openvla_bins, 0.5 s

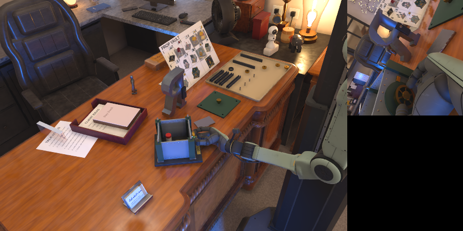R 87 97 1283, -100 7 1, -2 -42 91, 23, tips 22 28 129, 22 85 131, 8 54 76, -13 52 67. Base. Camera 983, -8 -76 -65

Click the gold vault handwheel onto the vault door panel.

126 128 128 128 128 128 59 126 111 134 126 144 133 128 128 128 128 128 128 128 128 128
